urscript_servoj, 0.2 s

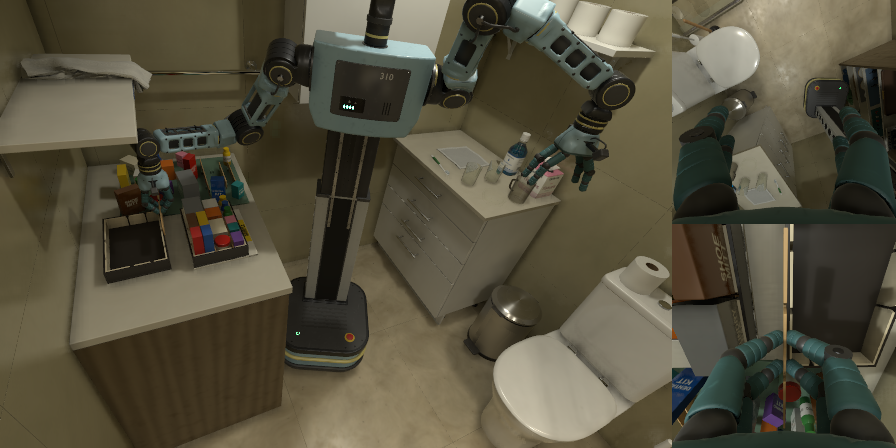R joints -22 21 56 92 30 -96 14, 178 -598 118, -1 1 -100, 44 -90 -1, 0, tips 19 -6 131, 19 8 131, -19 8 131, -19 -7 131. L joints 147 -13 119 114 -141 -65 16, 326 465 459, 0 0 -100, 0 -100 0, 112, tips 19 66 131, 19 -66 131, -19 -66 131, -19 66 131. Torso joints 919. Base. Camera 1070 -127 863, -77 8 -64, -1 99 13
servoj([-0.3860, 0.3701, 0.9752, 1.6107, 0.5233, -1.6797, 0.2521]) # right
rq_move(255) # right
set_thumb([0.019, -0.006, 0.131]) # right
set_index([0.019, 0.008, 0.131]) # right
set_middle([-0.019, 0.008, 0.131]) # right
set_ring([-0.019, -0.007, 0.131]) # right
servoj([2.5615, -0.2346, 2.0714, 1.9981, -2.4567, -1.1377, 0.2746]) # left
rq_move(0) # left
set_thumb([0.019, 0.066, 0.131]) # left
set_index([0.019, -0.066, 0.131]) # left
set_middle([-0.019, -0.066, 0.131]) # left
set_ring([-0.019, 0.066, 0.131]) # left
set_torso([0.919])
set_base([0.000, 0.000, 0.0000])

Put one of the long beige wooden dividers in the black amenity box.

servoj([-0.2276, 0.4653, 0.8518, 1.4231, 0.4754, -1.6199, 0.2931]) # right
set_thumb([0.019, 0.000, 0.128]) # right
set_index([0.019, -0.002, 0.126]) # right
set_middle([-0.019, -0.001, 0.127]) # right
set_ring([-0.019, 0.001, 0.127]) # right
set_base([0.000, 0.000, 0.0001])
